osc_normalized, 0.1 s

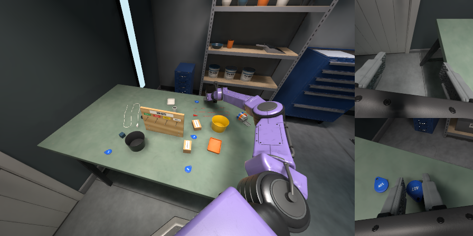R 661 -668 38, 73 -22 -64, -28 -96 1, 30. L 482 351 253, 63 34 -69, 47 -88 0, 94. Base. Head -32 43. Camera 120 -45 571, 61 -39 -69, -54 -84 0

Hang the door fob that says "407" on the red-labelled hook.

[-0.016, 0.065, 0.119, -0.039, 0.007, 0.092, 0.57, 0.000, 0.000, 0.000, 0.000, 0.000, 0.000, -1.00, 0.000, 0.000, 0.000, 0.000, 0.000]
